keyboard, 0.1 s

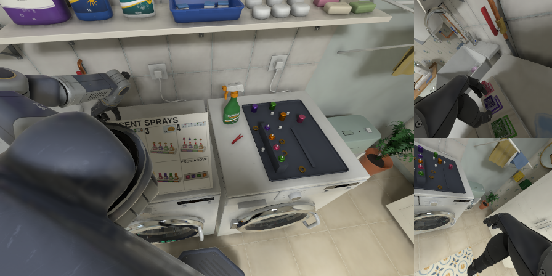R 462 420 -48, 0 100 0, 63 0 78, 96, tips 15 -12 123, 21 106 124, 4 106 125, -13 107 122, -28 104 102. L -408 564 539, 0 100 0, 99 0 -15, 37, tips 15 -20 124, 24 -72 125, 6 -73 125, -10 -42 59, -22 -40 54. Base. Head 39 52. Camera 676, 0 79 62, 100 0 0

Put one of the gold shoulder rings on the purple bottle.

L> d19 r7 w6 e2 ring 0 1 2
